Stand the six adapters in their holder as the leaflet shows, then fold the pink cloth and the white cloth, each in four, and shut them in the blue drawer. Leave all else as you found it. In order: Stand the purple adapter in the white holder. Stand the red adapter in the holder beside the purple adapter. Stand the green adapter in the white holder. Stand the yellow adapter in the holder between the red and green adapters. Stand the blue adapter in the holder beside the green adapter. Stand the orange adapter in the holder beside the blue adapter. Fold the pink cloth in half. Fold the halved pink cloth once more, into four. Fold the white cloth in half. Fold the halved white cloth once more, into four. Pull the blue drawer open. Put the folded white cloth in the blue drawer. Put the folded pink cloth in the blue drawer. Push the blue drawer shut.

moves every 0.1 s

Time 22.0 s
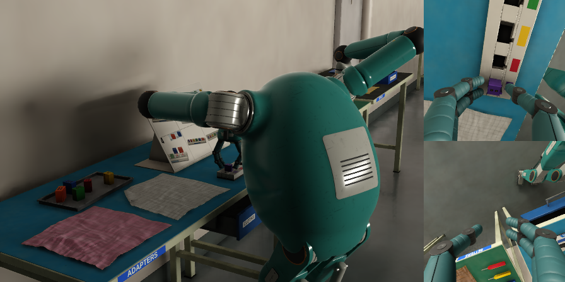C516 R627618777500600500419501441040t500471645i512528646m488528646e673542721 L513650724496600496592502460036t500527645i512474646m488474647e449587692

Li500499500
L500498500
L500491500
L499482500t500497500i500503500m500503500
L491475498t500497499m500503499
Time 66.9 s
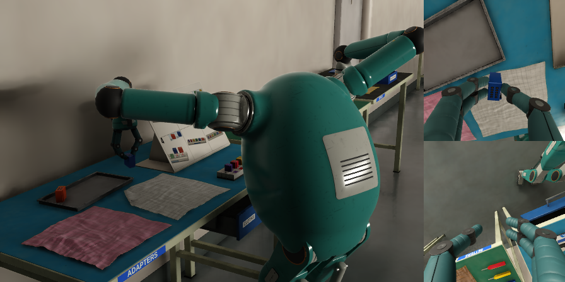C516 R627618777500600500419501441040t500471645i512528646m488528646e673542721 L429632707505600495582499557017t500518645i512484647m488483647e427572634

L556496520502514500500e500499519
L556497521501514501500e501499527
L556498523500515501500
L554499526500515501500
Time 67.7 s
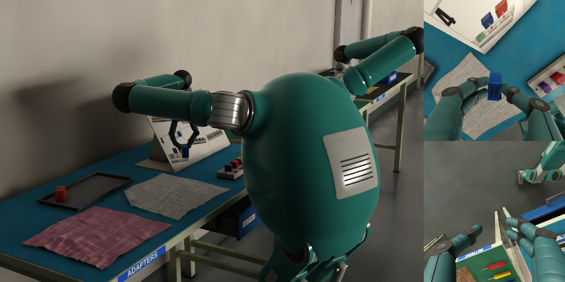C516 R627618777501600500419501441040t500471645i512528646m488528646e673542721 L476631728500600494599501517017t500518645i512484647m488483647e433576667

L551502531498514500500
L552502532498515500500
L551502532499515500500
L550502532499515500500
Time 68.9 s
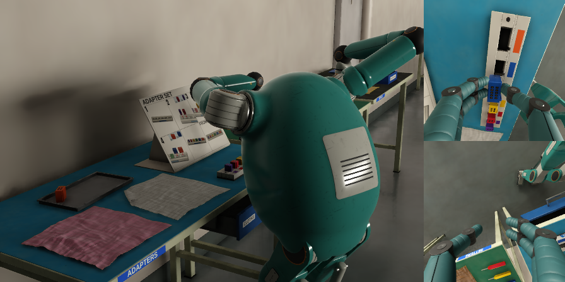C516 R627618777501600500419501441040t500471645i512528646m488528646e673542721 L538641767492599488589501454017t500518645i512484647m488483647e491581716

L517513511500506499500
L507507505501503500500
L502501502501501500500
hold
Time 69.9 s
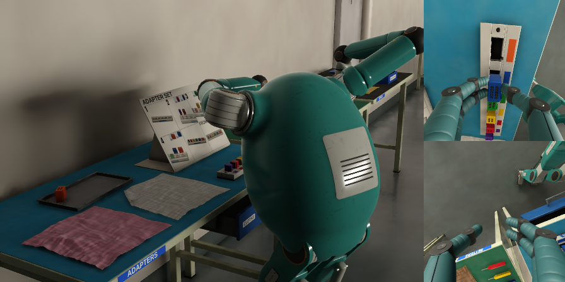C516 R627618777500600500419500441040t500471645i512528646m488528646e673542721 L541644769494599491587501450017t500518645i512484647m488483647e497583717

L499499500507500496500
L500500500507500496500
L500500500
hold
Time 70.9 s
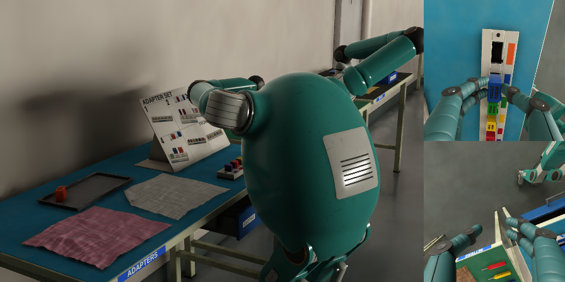C516 R627618777500600500419501441040t500471645i512528646m488528646e673542721 L541644769499600500587501450017t500518645i512484647m488483647e489583715

L500505499
L500504500
L500504500
L500505500
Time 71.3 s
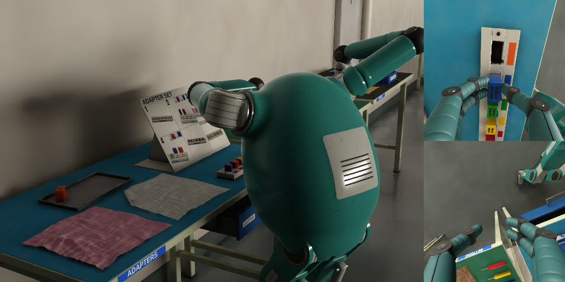C516 R627618777500600500419501441040t500471645i512528646m488528646e673542721 L541646769499600500587501450017t500518645i512484647m488483647e489584715

L500506500
L500508500500501500500
L500508500
L500508500
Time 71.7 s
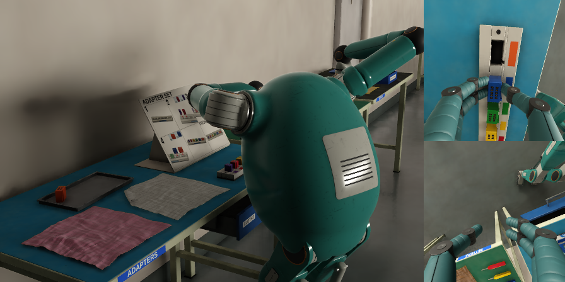C516 R627618777500600500419501441040t500471645i512528646m488528646e673542721 L540649769499600500586501449017t500518645i512484647m488483647e489586715

hold
hold
hold
Lt500496499i500504499m500504499
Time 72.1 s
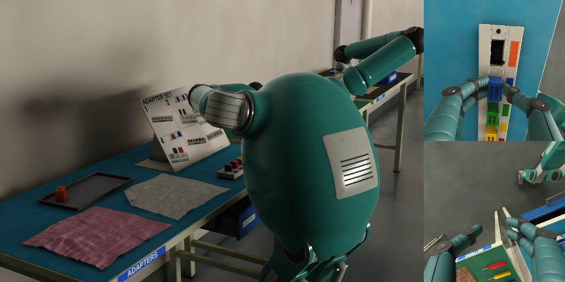C516 R627618777500600500419501441040t500471645i512528646m488528646e673542721 L540650769499600500586501449017t500518645i512484647m488483647e489586715

Lt500501500i500501500m500501500
Lt500501500i500498500m500498500
Lt500502500i500497500m500497500
Lt500503500i500496500m500496500
Lt500507500i500493500m500493500
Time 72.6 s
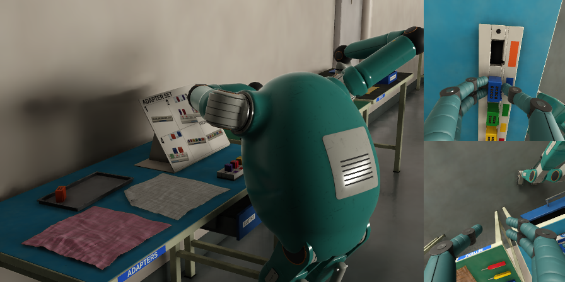C516 R627618777500600500419501441040t500471645i512528646m488528646e673542721 L540650769499600500586501449023t500521646i512481647m488480647e489586715

Lt500505500
hold
hold
Lm500500499
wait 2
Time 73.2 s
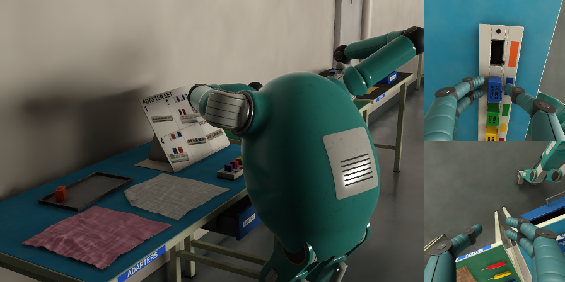C516 R627618777500600500419501441040t500471645i512528646m488528646e673542721 L540650769499600500586501449034t500526646i512475647m488475646e489586715

L500495500
L500486500
L495479497500499500500t500498499i500502499m500501500
L487476493t500495499i500505499m500503500
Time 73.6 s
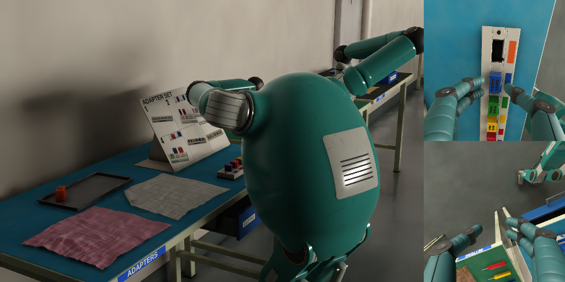C516 R627618777500600500419500441040t500471645i512528646m488528646e673542721 L539644768499600500586501450032t500525645i512476647m488475646e488583715

L474478485500498500500t500499500i500502500m500501500
L460483477500496500500t500496499i500503499m500502499
L451489472499495500500t500501500i500499500m500501500
L447493469499495500500
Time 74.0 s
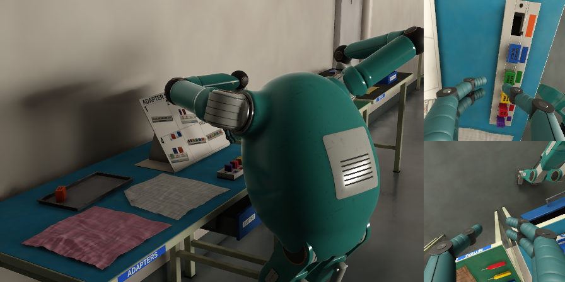C516 R627618777500600500419500441040t500471645i512528646m488528646e673542721 L521637758499600500589501455027t500522645i512478646m488477646e470579708

L447496469499496500500t500502501m500500501
L448498469499496500500
L448499469499495500500
L448499469500495500500
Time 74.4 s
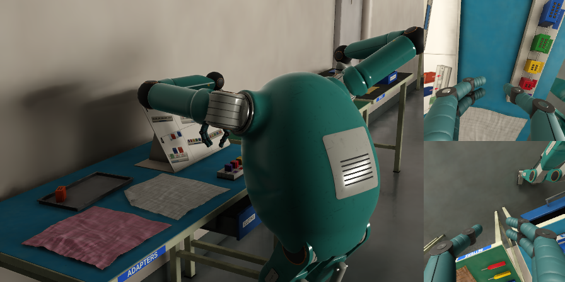C516 R627618777500600500419500441040t500471645i512528646m488528646e673542721 L498636744499600500592501461029t500524645i512477646m488477647e449579693

L447499469500495500500
L447499470499496500500
L447500470499496500500
L448500469500495500500e477493450
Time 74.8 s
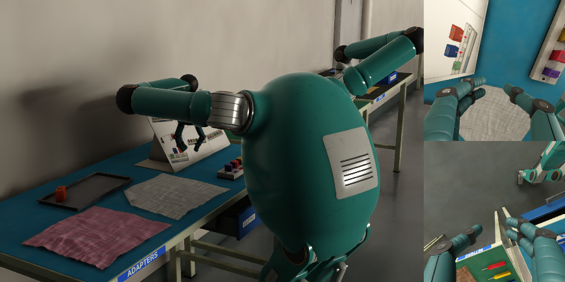C516 R627618777500600500419500441040t500471645i512528646m488528646e673542720 L475636731499600500595501467029t500524646i512477646m488477647e435578672

L447500469500495500500e481491449
L447500470499496500500
L447500469499496500500
L447500470500495501500
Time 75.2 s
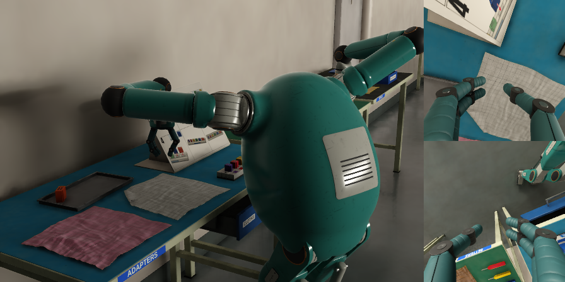C516 R627618777500600500419500441040t500471645i512528646m488528646e673542721 L452636717500600500597500474029t500524646i512477646m488477647e428575650

L447500470500495501500
L447500470500495500500
L446500470500495500500
L447501470500496500500
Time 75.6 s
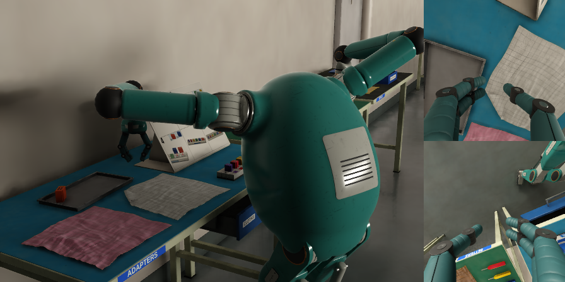C516 R627618777500600500419500441040t500471645i512528646m488528646e673542721 L429636705500600500598500481029t500524646i512477646m488477647e427572632

L447501470500496501500e504490473
L447501470500495501500
L447500470500495500500
L447502469499495500500
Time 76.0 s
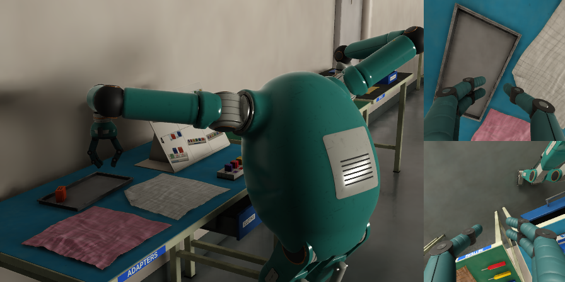C516 R627618777500600500419500441040t500471645i512528646m488528646e673542721 L406636691500600500599500488029t500524646i512477646m488477647e429569622

L447502470500496501500
L447504470500496501500
L449507471500495501500
L454509473500496500500
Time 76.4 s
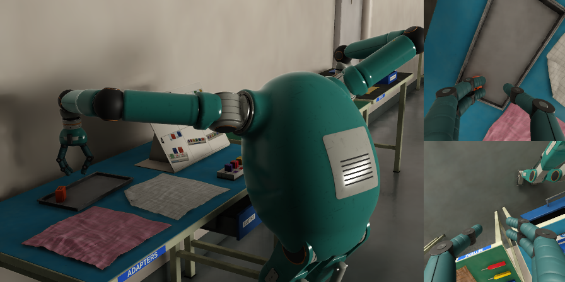C516 R627618777500600500419500441040t500471645i512528646m488528646e673542721 L383639679500600500600500495029t500524646i512477646m488477647e429571620

L462509478500497500500
L474507485499498501500
L485504491499498501500
hold
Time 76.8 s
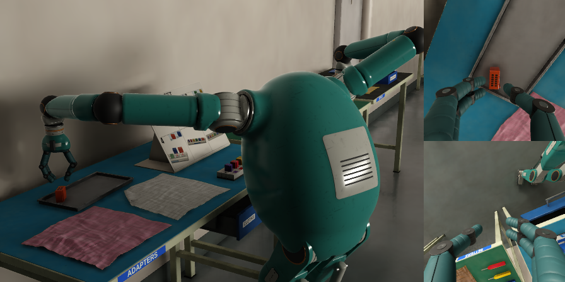C516 R627618777500600500419501441040t500471645i512528646m488528646e673542721 L373641673501600500600499498029t500524646i512477646m488477647e428574623

L499500500
hold
hold
hold
L500508500
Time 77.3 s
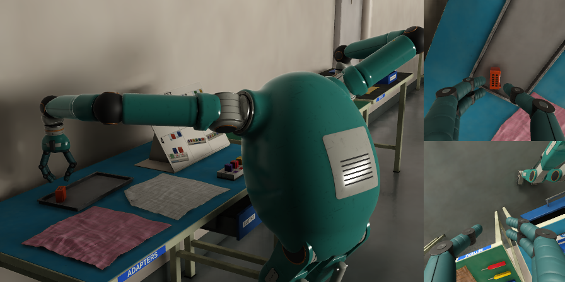C516 R627618777500600500419501441040t500471645i512528646m488528646e673542721 L373641673500600500600500498029t500524646i512477646m488477647e428574623

L501516500
L501518499
L501515499
L500512500
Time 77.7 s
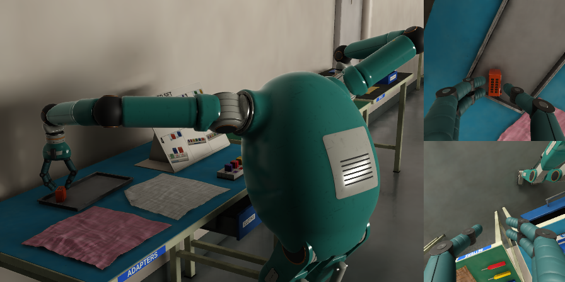C516 R627618777500600500419500441040t500471645i512528646m488528646e673542721 L374648673500600500600500498029t500524646i512477646m488477647e428577623

L500510500500501500500
L500506500
hold
hold
Lt500496500i500503500m500505500
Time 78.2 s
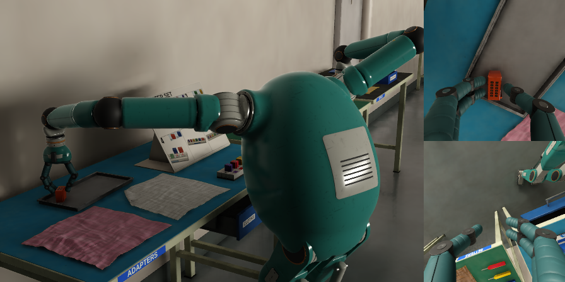C516 R627618777500600500419501441040t500471645i512528646m488528646e673542721 L374650673500600500600500497029t500524646i512477646m488477647e428578624

Lt500495500i500504500
Lt500495500i500504500m500505500
Lt500495500i500504500m500505500
Lt500495500i500504500m500506500
Lt500500499i500501501m500501500
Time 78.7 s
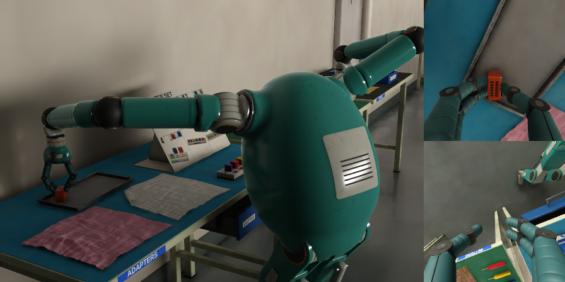C516 R627618777500600500419501441040t500471645i512528646m488528646e673542721 L374650673500600500600500497019t500518646i512482647m488483647e428578624

Lt500496498i500502499m500503498
Lt500493497i500504498m500505497
L500499500t500490496i500506497m500507497
L500493500t500491497
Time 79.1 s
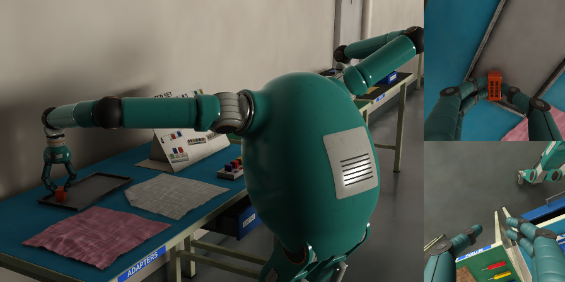C516 R627618777500600500419501441040t500471645i512528646m488528646e673542721 L374650673500600500600500497018t500518645i512482646m488483646e428578624

L500485500
L500476501e502487498
L500471501
L500475500
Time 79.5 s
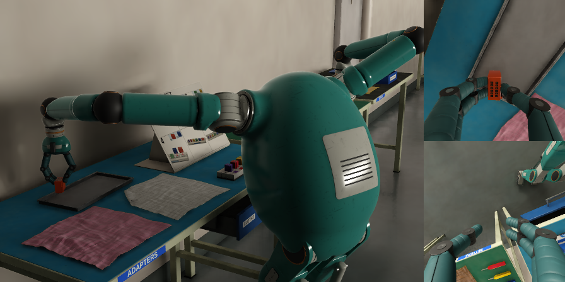C516 R627618777500600500419501441040t500471645i512528646m488528646e673542721 L374641673500600500600500497018t500518645i512482646m488483646e428573623

L500482500
L500491500
hold
hold
